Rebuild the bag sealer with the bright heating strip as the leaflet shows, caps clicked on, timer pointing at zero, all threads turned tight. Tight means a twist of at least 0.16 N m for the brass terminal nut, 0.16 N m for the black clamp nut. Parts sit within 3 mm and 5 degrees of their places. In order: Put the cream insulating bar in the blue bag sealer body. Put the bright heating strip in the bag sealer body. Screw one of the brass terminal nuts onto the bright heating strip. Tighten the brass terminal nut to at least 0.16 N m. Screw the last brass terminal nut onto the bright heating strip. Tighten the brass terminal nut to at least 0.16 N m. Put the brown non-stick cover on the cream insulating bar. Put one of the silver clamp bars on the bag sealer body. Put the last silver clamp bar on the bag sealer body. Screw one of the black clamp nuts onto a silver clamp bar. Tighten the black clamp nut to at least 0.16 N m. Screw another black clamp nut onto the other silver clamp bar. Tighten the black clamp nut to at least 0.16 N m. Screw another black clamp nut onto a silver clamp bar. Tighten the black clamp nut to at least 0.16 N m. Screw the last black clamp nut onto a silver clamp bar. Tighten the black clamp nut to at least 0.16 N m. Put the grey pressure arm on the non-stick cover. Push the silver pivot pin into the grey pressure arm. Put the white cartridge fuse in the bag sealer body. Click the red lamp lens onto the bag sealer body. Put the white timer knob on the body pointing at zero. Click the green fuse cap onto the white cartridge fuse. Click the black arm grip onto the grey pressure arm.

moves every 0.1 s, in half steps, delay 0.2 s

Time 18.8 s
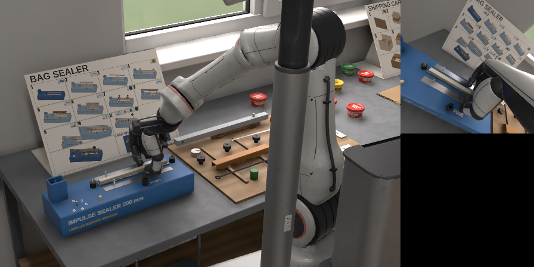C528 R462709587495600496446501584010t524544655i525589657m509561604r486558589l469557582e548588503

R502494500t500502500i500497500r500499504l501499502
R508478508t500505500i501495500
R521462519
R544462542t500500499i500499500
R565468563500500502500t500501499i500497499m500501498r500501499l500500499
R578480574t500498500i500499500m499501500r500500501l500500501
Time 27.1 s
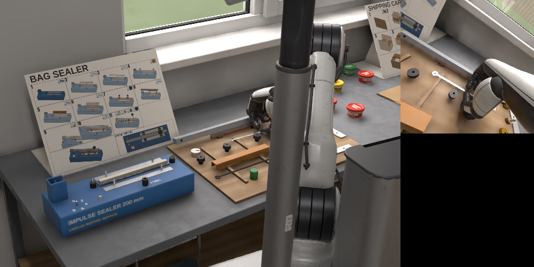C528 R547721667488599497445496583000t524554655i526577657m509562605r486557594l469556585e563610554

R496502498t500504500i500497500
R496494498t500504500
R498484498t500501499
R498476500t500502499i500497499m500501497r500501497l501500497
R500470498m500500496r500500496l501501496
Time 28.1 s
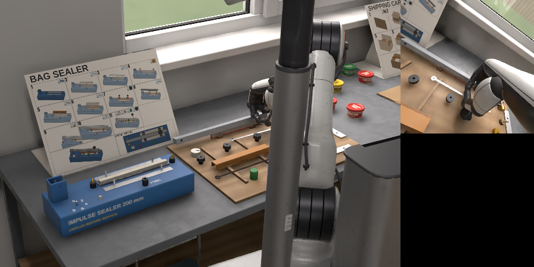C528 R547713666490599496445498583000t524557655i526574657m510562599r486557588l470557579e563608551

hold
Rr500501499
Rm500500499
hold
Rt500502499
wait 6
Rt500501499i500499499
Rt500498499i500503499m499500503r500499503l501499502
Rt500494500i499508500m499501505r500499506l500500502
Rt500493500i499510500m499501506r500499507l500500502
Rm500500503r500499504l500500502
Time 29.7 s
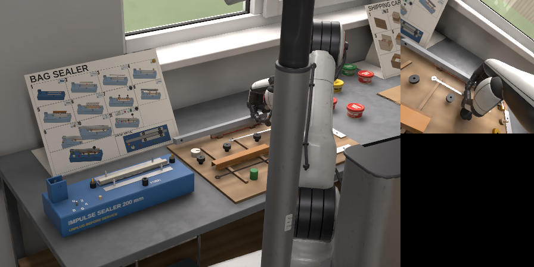C528 R547713666490599496445498583000t524553654i526579656m509562601r486557590l469557580e563608552

Rm500500503r500500502l500500502
Rm500500502r500500501l501500502
Rm500500502l501500502
hold
Rl500499501
Rm500500501l500499501
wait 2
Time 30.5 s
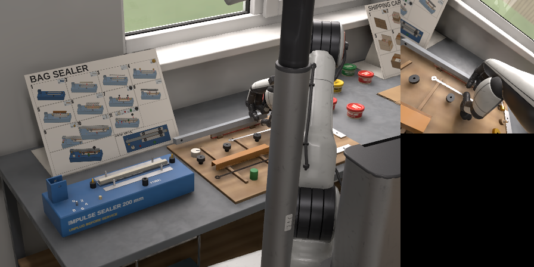C528 R547713666490599496445498583003t524549655i525585657m509562605r486557594l469556584e563608552

R500502498
R500506498
hold
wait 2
R500514498
R500530498
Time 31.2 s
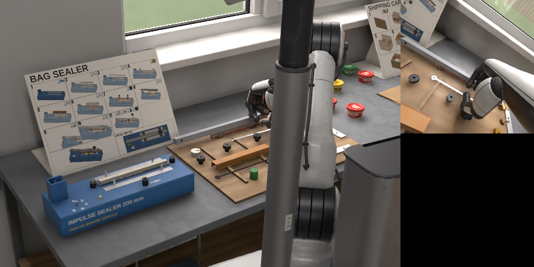C528 R547714666490599496445498583003t524549655i525585657m509562605r486557594l469556584e563608552

R500538498
R500528498500500500500
R500520496t500503500i499501501
R498516498t500505500i500499501
hold
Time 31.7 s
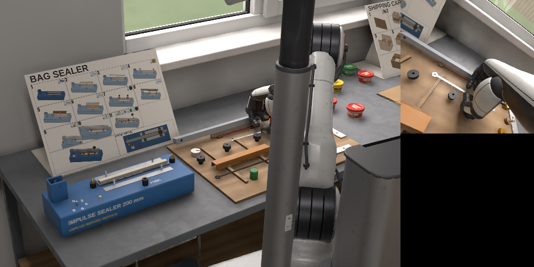C528 R547720666489599497445497583002t524549655i526582655m509562605r486557594l469556584e563610554

Rt500504500i500498501
Rt500504500i500498501
hold
Rt500504500i500498501
Rt501500499i500501500
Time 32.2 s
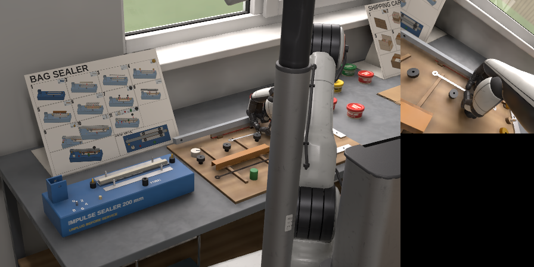C528 R547721667489599497445496583000t524556655i526577656m509562605r486557594l469556584e563610554

Rt501505497i501497498m500500498r500500498l501500498
R498496498t502510495i502492495m500499495r500500496l501501496
R496488498t502514494i502489494r500500496
R496480498t501508496i501493496m500500495r500500496l501501496
R500474498t500502498i500498499m500500495r500500496l501501497
R502466498t500498500i500502501r500500496l501501497
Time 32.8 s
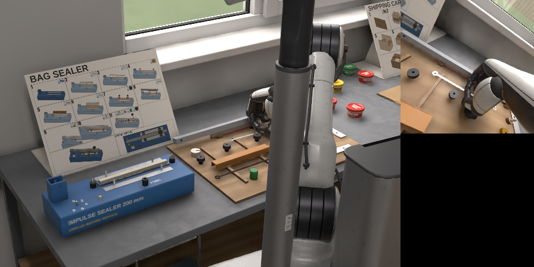C528 R546720667489599496445498583000t525560653i527575655m509561600r486557590l470557581e563610554

R502462498t500498500m500500496r500501496l500501497
R500472498m500501497r499501497
Rt500502499i500498499m500501499r499502499l500499500
Rt501508496i501493496
Rt502513494i502488494m500501499r500502498l500500499
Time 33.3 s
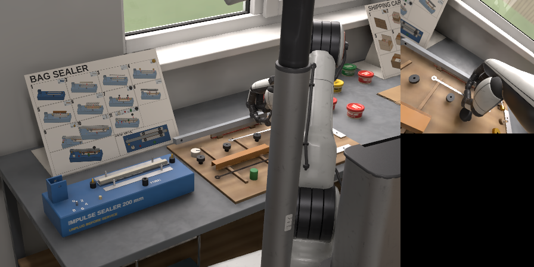C528 R547713666490599495445498583000t524557654i527577656m509562594r486558584l470558576e563608552

Rt502509496i502492496m500500496r500501496l500501497
Rt500504498i500496498m500500496
Rt500498500i499502500m500501496r500501496l500501497
Rt500497501i499503501r499502498
Rm500501502r500501501l501500501
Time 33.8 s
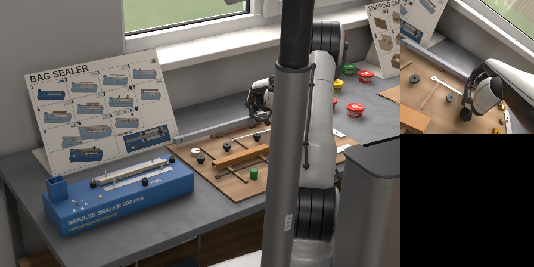C528 R547713666490599495445498583000t524559653i527576655m509563590r486559581l469558573e563608552

Rm500499505r500499504l501499503
Rt501505497i501494497m500499506r500499504l501499504
Rt501511495i501489494m500500502r500500502l501499502
Rt502512494i502488493m500501498r500501498l500500499
Rt501506497i501494497m500500496r500501496l500501497
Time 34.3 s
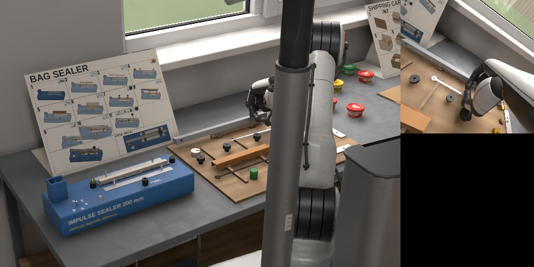C528 R547713666490599495445498583000t525559652i528576655m509563595r486559584l469558576e563608552

Rt500501500i500499500m500500496
Rt499496501i498503501m500501496r499501496l500501497
Ri499503501m500501498r499501498l500501499
R506490494504502494500t499491501i499508501m500500503r500500502l501499502
R513484489507506488500t499482503i497517502m500499508r500498505l501499505
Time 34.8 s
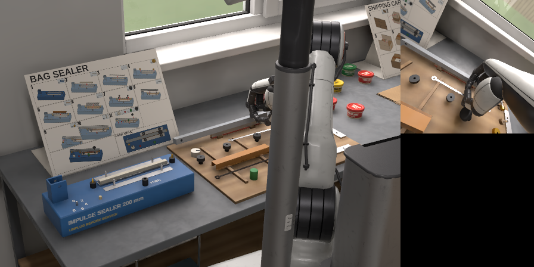C528 R547713666490599495445498583000t524558653i527577656m509564589r486561579l469559572e563608552

R519482483511508483500t500477503i497523501m500497512r501497511l502496508
R525492479511508479500t500482502i497518500m500498511r500498507l501497509
R525498479511510475500t500489501i499509499m500500508
R521502481511512473500t500496499m500501505r500500503l500500504
R519502483511512473500t500499499r500500503
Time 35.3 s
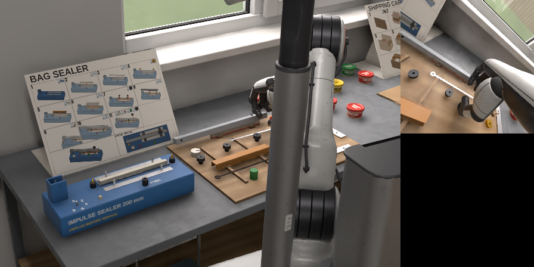C528 R553711663506600504451499587028t523532656i524602657m509561603r486558589l470555583e560601542

R521502483513510471500i500499500r500500503
R517502483511508475500t500501499r500500503
R515502485509508480500r500499502
R508500492505504488500i500499500
hold
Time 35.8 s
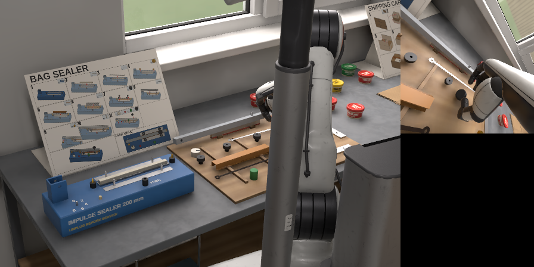C528 R560712659528595512460500592029t523532655i524601656m509562606r486557594l469555584e556597535

hold
hold
hold
R502514500
R504528502
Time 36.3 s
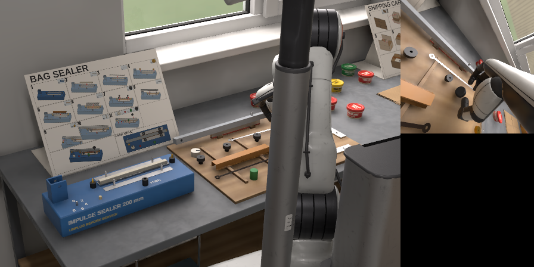C528 R560712659530595513460500592028t523532654i524601656m509562606r486557594l469555584e556596534

R506532502
R504524500
R502522498
R502520500
R502512498500502500500
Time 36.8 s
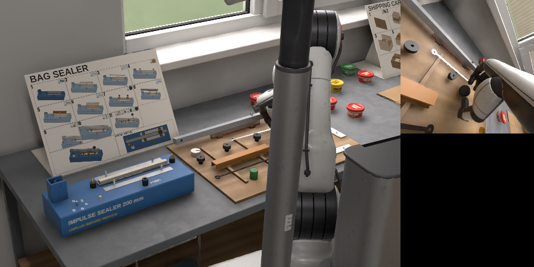C528 R561719660530595513460500592028t523532654i524601656m509562606r486557594l469555584e556598538

hold
hold
R500498498t501505500i500497500
Rt501508500i500495500
Ri500495500
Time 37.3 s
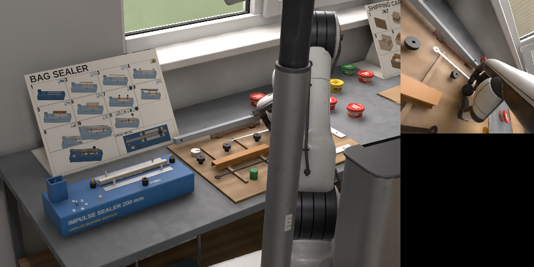C528 R561721660530595512461500592028t523532654i524601656m509562606r486557594l469555584e556599539

Ri500495500
Ri501495500
Rt499497500i500499500
Rt500500499i501498498m500500498r500500498l501500499
Rt500504498i500496498m500499495r500500496l501501496
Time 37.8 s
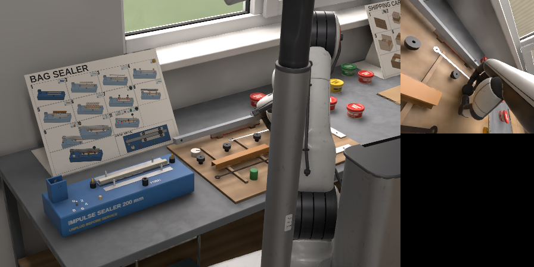C528 R561721660530595512461500592018t524539655i524594657m509562606r486557594l469555584e556599539

R500496498i501495497r500500496
R500480498t501506499i501493499m500500495r500500496l501501496
R500464498m500500495r500500496l501501497
R500456500r500500496l501501497
R500462498t500507498i501494498m500500496r500501496l500501497
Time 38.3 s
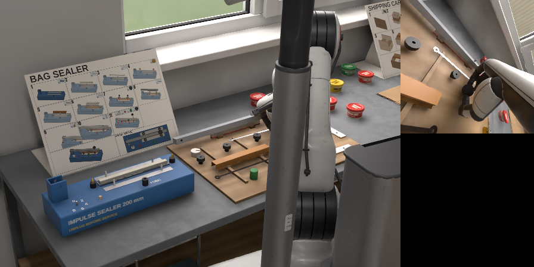C528 R561719660530595512461500592017t524539654i525592656m509562600r486557589l470557580e556598537

R500474498t500508498i501493498m500500496r500501496l500501497
Rm500500496r499501496l500501497
Rm500500496r499501496l500501497
hold
R502498498500500502500i501493497m500501497r500502498l500501498
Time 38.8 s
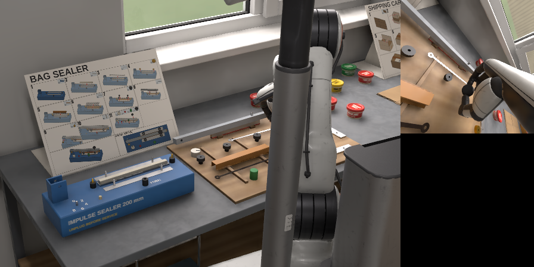C528 R561712660530595512461500592017t524539655i525592657m509561593r486558583l470558575e556597535

R508500494496502510500
R511502487493504520500m500502498r500502499
R513502483489504529500
R515502481490504533500
R515504483490504535500
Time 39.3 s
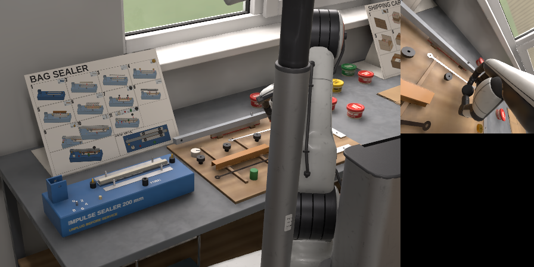C528 R562713658520598508463500593017t524539655i524592657m509563589r486560580l469560572e559597535

R515506483490506535500
R515506481488506535500
R515504481488506535500
R515506481488506535500
R515508479488506535500
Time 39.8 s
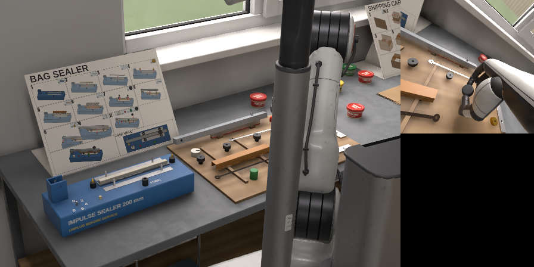C528 R564715653489599498467498594018t524539655i524592657m509564589r486560580l469560572e566600539

R515508479488504535500
R515508481488504535500
R513510481488506537500
R513510481488506535500
R511508481489504531500
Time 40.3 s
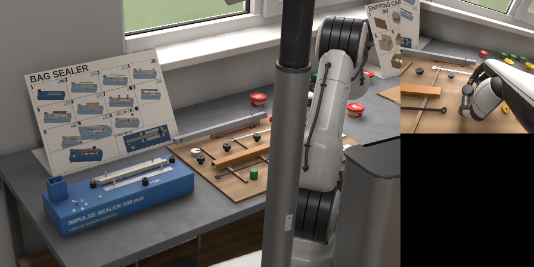C528 R566716647455589489473499596018t524539655i524592657m509564589r486560580l469560572e575605545

R509506486493504524500
R506502490495504514500
hold
hold
R498500498500498500500
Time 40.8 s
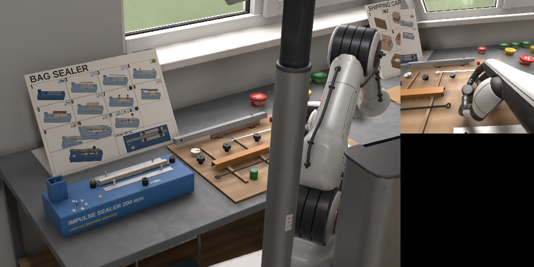C528 R567717644440578485476500597018t524539655i524592657m509564589r486560580l469560572e581609548

hold
hold
R500504498
R500510498
R498512498
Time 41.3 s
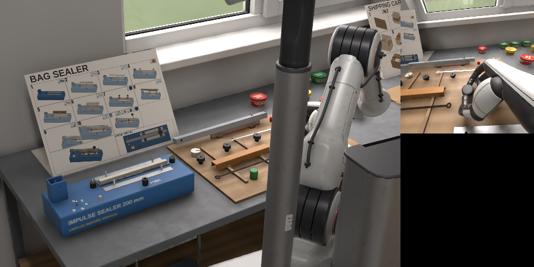C528 R567718644440578485475500597018t524539655i524592657m509564589r486560580l469560572e581610548

R498510498
hold
R500500498
hold
hold
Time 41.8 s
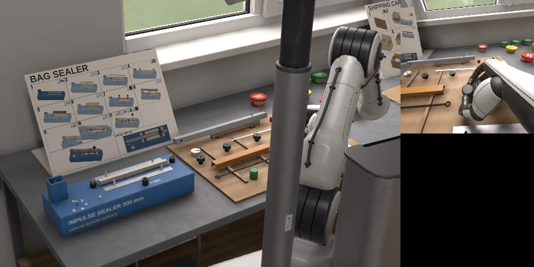C528 R567720644440578485475500597018t524539655i524592656m509564589r486560580l469560572e581611549

Rt500504499i500497499
Rt499500500i500499500
Rt500499500i500501500
Rt500498500i500501500
Rt500498500i500502500
